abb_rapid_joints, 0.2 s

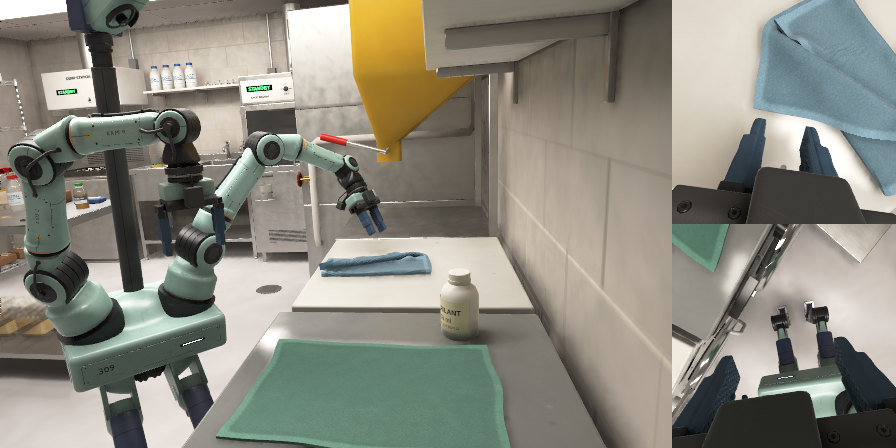R joints -47 22 1 75 -21 91 48, 293 49 1065, 0 0 -100, 0 -100 0, 94. L joints 108 16 19 79 42 69 -102, 58 685 932, 55 6 -83, 10 -100 0, 36. Torso joints 247. Camera 1209 -227 1294, -81 54 -22, 56 82 -7
T_ROB_R: MoveAbsJ [-47.2,22.4,1.4,74.9,-21.0,91.3,48.0], vmax, fine, tool0;
T_ROB_R: g_MoveTo 94.0;
T_ROB_L: MoveAbsJ [107.6,15.6,19.2,79.5,41.6,68.5,-102.1], vmax, fine, tool0;
T_ROB_L: g_MoveTo 35.7;
Set_torso [246.6];

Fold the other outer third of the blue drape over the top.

T_ROB_R: MoveAbsJ [-47.2,22.5,1.4,74.8,-21.0,91.4,48.0], vmax, fine, tool0;
T_ROB_L: MoveAbsJ [104.2,18.4,19.7,78.6,40.2,64.5,-100.6], vmax, fine, tool0;
